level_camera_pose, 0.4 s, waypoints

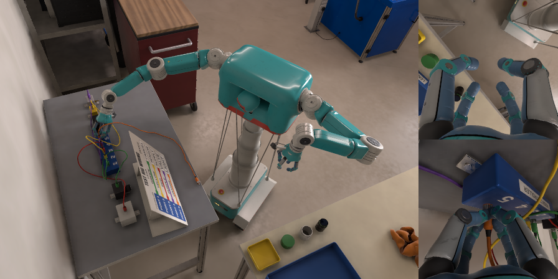R -496 1355 1071, -22 76 -60, 46 -46 -76, 4, tips 0 -3 121, 5 0 124, 0 15 121, -15 0 122. L 396 1148 785, -13 99 1, -61 -9 79, 39, tips 0 26 123, 26 0 123, 0 -26 123, -26 0 123. Base. Camera 1419, 5 78 62, 100 -6 0
R376839518478576440546454424004t500500500i500500500m500500500r500500500 L599787446487599501439491579039t500500500i500500500m500500500r500500500 B500500500

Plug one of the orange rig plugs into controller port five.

R376839518478577440546453424007t500497500i502500500m500502500r498500500
